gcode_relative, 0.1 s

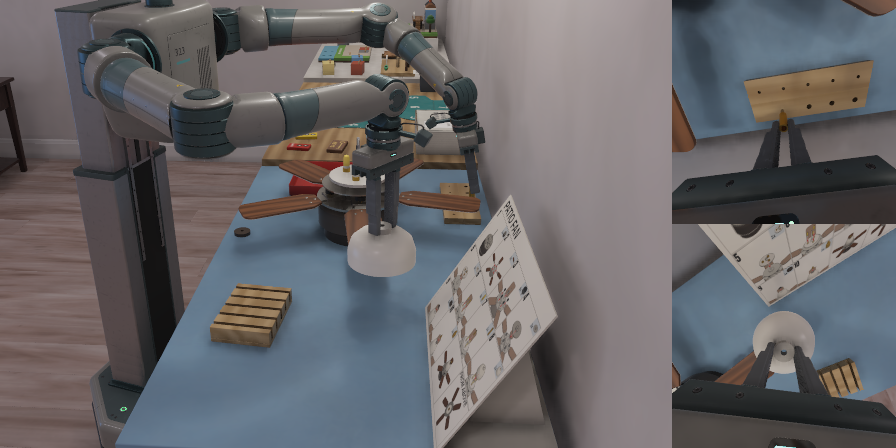R 664 -223 197, 0 0 -100, -41 -91 0, 37. L 765 313 81, 21 6 -98, -25 97 0, 15. Base. Camera 994 -1384 771, -31 85 -43, 94 34 -1

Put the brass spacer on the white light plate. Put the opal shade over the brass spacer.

T1 G91 G1 X-8.4 Y20.2 Z17.4 A0.1 B-0.1 C4.7 S27.0
T2 G91 G1 X-5.5 Y-3.3 Z18.7 A0.0 B0.2 C-1.5 S0.2
